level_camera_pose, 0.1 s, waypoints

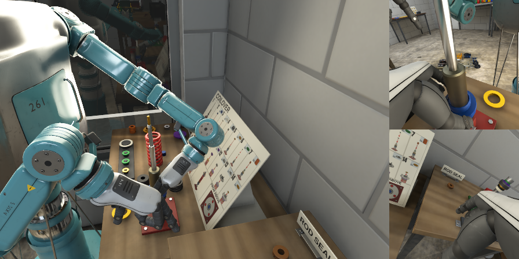R -95 409 328, 2 99 13, 99 0 -16, 72, tips 15 -12 123, 16 105 124, 6 44 74. L -107 517 531, -51 84 18, 37 2 93, 36, tips 16 -12 124, 16 -81 126, 6 -45 62. Base. Camera 1329, 0 51 86, 100 0 0
R476602332502599513599500484072t500500500i500500500m500500500 L473629383449584518537502593036t500500500i500500500m500500500 B500500500

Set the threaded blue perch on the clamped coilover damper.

R476602332502599514599500484071 L473630383449585516532501595040t500503500i501497500
